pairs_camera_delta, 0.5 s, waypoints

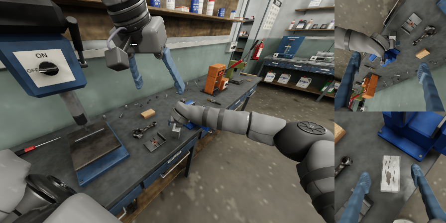R 65 73 704, 1 28 96, 100 3 -2, 89. L -25 -77 336, 22 49 84, -92 -17 34, 124. Head 26 35. Camera 583, 0 -81 -58

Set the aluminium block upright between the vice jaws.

R: position x=+7 y=+0 z=+1 rotation rx=-2.2 ry=-31.3 rz=-20.7 grip=+35 | L: rotation rx=+0.0 ry=-0.1 rz=+0.0
